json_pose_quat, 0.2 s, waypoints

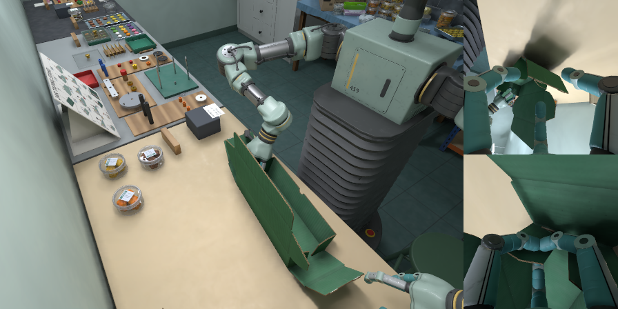R 492 -120 42, 48 -2 -87, -70 59 -40, 0, tips 0 -7 131, 5 2 131, -12 2 133. L 510 392 145, 5 -59 -80, 58 67 -46, 66, tips 0 41 144, 35 -20 143, -35 -21 143. Base. Camera 898 381 805, -39 -58 -72, -81 58 -2
{"right": {"position": [0.492, -0.120, 0.042], "rotation": [0.219, -0.435, 0.865, -0.123], "gripper": 0.000, "thumb": [0.000, -0.007, 0.131], "index": [0.005, 0.002, 0.131], "middle": [-0.012, 0.002, 0.133]}, "left": {"position": [0.510, 0.392, 0.145], "rotation": [0.119, 0.281, 0.907, -0.291], "gripper": 0.066, "thumb": [0.000, 0.041, 0.144], "index": [0.035, -0.020, 0.143], "middle": [-0.035, -0.021, 0.143]}, "base": [0.000, 0.000, 0.000]}

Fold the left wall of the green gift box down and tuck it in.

{"right": {"position": [0.491, -0.120, 0.038], "rotation": [0.215, -0.436, 0.866, -0.121], "gripper": 0.010, "thumb": [0.000, 0.008, 0.118], "index": [-0.015, -0.008, 0.111], "middle": [0.013, -0.008, 0.110]}, "left": {"position": [0.505, 0.400, 0.128], "rotation": [0.111, 0.249, 0.908, -0.319], "index": [0.035, -0.020, 0.144], "middle": [-0.036, -0.021, 0.144]}}
